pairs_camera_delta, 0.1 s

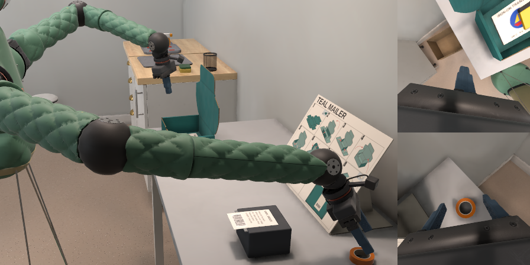R 406 253 1110, 55 82 14, -29 34 -89, 86. L -129 -180 1976, 17 90 40, -51 42 -75, 0. Base. Camera 700, 0 -93 -36

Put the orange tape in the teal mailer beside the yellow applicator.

R: position x=-4 y=+16 z=+10 | L: position x=+0 y=+0 z=+0 | base forward=+0 left=+0 turn_left=+0.0
